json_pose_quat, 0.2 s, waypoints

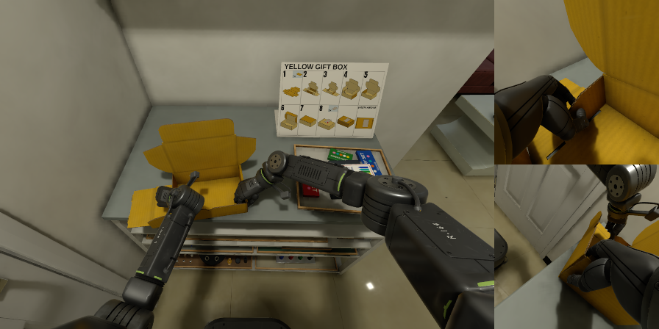R 495 3 789, -3 7 -100, -22 97 7, 3, tips 14 35 104, 18 50 104, 5 50 103, -10 50 101, -23 51 92. L 534 255 792, 46 1 -89, -15 -98 -9, 0, tips 19 -31 91, 16 -42 92, 6 -38 53, -9 -36 47, -18 -35 42. Base. Camera 130 1 1456, 63 0 -78, 0 -100 0
{"right": {"position": [0.495, 0.003, 0.789], "rotation": [0.010, 0.112, -0.993, -0.036], "gripper": 0.003, "thumb": [0.014, 0.035, 0.104], "index": [0.018, 0.050, 0.104], "middle": [0.005, 0.050, 0.103], "ring": [-0.010, 0.050, 0.101], "little": [-0.023, 0.051, 0.092]}, "left": {"position": [0.534, 0.255, 0.792], "rotation": [0.027, -0.967, 0.087, -0.238], "gripper": 0.000, "thumb": [0.019, -0.031, 0.091], "index": [0.016, -0.042, 0.092], "middle": [0.006, -0.038, 0.053], "ring": [-0.009, -0.036, 0.047], "little": [-0.018, -0.035, 0.042]}, "base": [0.000, 0.000, 0.000]}

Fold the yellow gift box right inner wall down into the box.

{"right": {"position": [0.495, 0.003, 0.787], "rotation": [0.010, 0.110, -0.993, -0.037], "gripper": 0.000, "thumb": [0.018, 0.072, 0.079], "index": [0.017, 0.026, 0.091], "middle": [0.004, 0.037, 0.096], "ring": [-0.010, 0.042, 0.098], "little": [-0.023, 0.050, 0.091]}, "left": {"position": [0.533, 0.255, 0.795], "rotation": [0.026, -0.967, 0.088, -0.238], "thumb": [0.019, -0.033, 0.090], "index": [0.016, -0.040, 0.091], "middle": [0.006, -0.037, 0.053], "ring": [-0.009, -0.035, 0.047], "little": [-0.018, -0.035, 0.043]}}
